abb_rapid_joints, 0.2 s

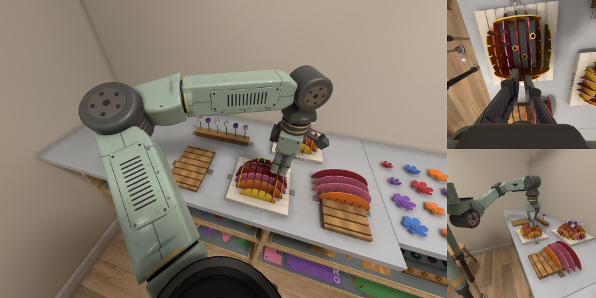R joints -35 110 75 120 65 92 29, 564 -191 112, 0 0 -100, 89 -45 0, 10. Torso joints 561. Base. Camera 238 -5 514, 72 -4 -70, -6 -100 0
MoveAbsJ [-35.4,110.2,75.4,120.3,65.2,91.8,29.1], vmax, fine, tool0;
g_MoveTo 10.0;
Set_torso [561.0];
Set_base [0.0,0.0,0.0];

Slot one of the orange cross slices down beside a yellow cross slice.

MoveAbsJ [-35.7,110.7,76.5,120.7,65.3,90.5,23.3], vmax, fine, tool0;
Set_base [0.0,0.1,0.0];
